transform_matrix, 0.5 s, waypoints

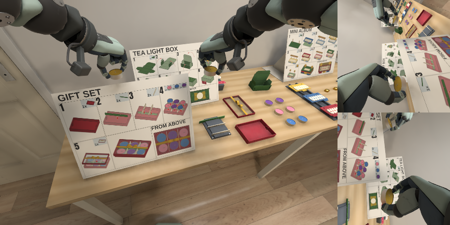R 518 -122 314, 27 -22 -94, 70 72 3, 20, tips 13 16 104, 13 61 105, 5 37 56, -8 35 50. L 497 152 315, 27 21 -94, -70 71 -4, 20, tips 13 -16 104, 13 -61 106, 5 -37 56, -8 -35 50. Base. Head 0 46. Camera 134 2 525, 69 0 -72, 0 -100 0
right matrix: -0.667 0.695 0.269 0.518 0.660 0.718 -0.222 -0.122 -0.347 0.030 -0.937 0.314; gripper: 0.020; thumb: 0.013 0.016 0.104; index: 0.013 0.061 0.105; middle: 0.005 0.037 0.056; ring: -0.008 0.035 0.050
left matrix: -0.665 -0.698 0.265 0.497 -0.668 0.715 0.207 0.152 -0.334 -0.039 -0.942 0.315; gripper: 0.020; thumb: 0.013 -0.016 0.104; index: 0.013 -0.061 0.106; middle: 0.005 -0.037 0.056; ring: -0.008 -0.035 0.050
base: 0.000 0.000 0.000
head: 0.000 0.801

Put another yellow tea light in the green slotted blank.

right matrix: -0.666 0.695 0.270 0.516 0.660 0.718 -0.220 -0.123 -0.347 0.032 -0.937 0.314; gripper: 0.006; thumb: 0.013 0.022 0.103; index: 0.013 0.054 0.104; middle: 0.005 0.037 0.057
left matrix: -0.664 -0.698 0.266 0.496 -0.668 0.715 0.208 0.152 -0.335 -0.040 -0.941 0.315; gripper: 0.005; thumb: 0.013 -0.021 0.103; index: 0.013 -0.057 0.104; middle: 0.005 -0.037 0.057
base: 0.065 -0.139 0.026
head: 0.000 0.811
